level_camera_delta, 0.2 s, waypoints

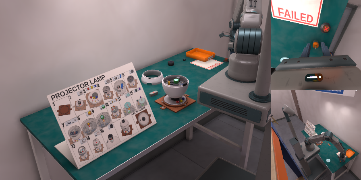R 574 750 1714, 0 100 -1, 54 1 84, 38. Base. Camera 790, -2 48 88, 100 5 0

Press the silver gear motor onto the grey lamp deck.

R500510500500500500500 B500500500
